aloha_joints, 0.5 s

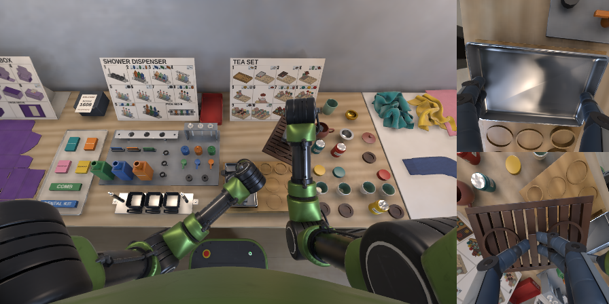R joints -4 6 118 -21 -89 -153, 522 -231 1017, 0 0 -100, -87 50 0, 6, tips 0 -11 144, 12 12 146, -12 12 146. L joints -49 -1 100 -31 -77 -130, 388 -52 867, -5 6 -100, 100 1 -4, 126, tips 0 84 141, 12 -81 143, -12 -81 143. Torso joints 707. Base. Head 0 62. Camera 98 -1 1694, 47 0 -88, 0 -100 0
[-0.863, -0.010, 1.747, -0.536, -1.350, -2.276, 1.00, 0.000, 0.084, 0.141, 0.012, -0.081, 0.143, -0.012, -0.081, 0.143, -0.068, 0.100, 2.068, -0.365, -1.559, -2.662, 0.05, 0.000, -0.011, 0.144, 0.012, 0.012, 0.146, -0.012, 0.012, 0.146, 0.707, 0.000, 0.000, 0.000, -0.001, 1.082]

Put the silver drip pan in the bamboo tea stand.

[-0.862, 0.004, 1.716, -0.539, -1.330, -2.264, 1.00, 0.000, 0.104, 0.126, 0.012, -0.098, 0.132, -0.012, -0.098, 0.132, -0.068, 0.100, 2.069, -0.365, -1.560, -2.662, 0.00, 0.000, 0.007, 0.135, 0.012, -0.006, 0.137, -0.012, -0.006, 0.137, 0.708, 0.000, 0.000, 0.000, -0.002, 1.081]
